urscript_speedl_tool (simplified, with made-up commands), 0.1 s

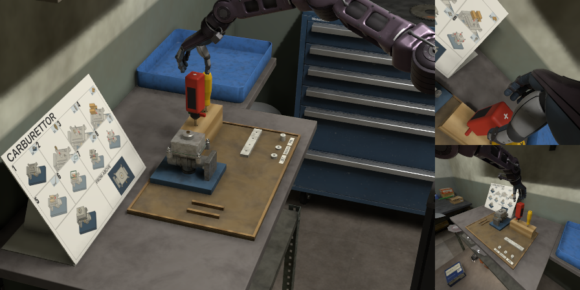R -49 840 1736, 7 100 4, -95 5 30, 54, tips 12 6 105, 18 72 105, 3 73 105, -10 73 102, -23 75 92. Base. Camera 2002, 1 53 85, 100 -1 0

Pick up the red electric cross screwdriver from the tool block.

speedl(in_tool([-0.034, 0.016, 0.007, -0.13, 0.16, 0.06]), a=5)
rq_move(85)
set_thumb([0.000, 0.000, 0.000])
set_index([0.000, 0.000, 0.000])
set_middle([0.000, 0.000, 0.000])
set_ring([0.000, 0.000, 0.000])
set_little([0.000, 0.000, 0.000])
set_base([0.000, 0.000, 0.00])
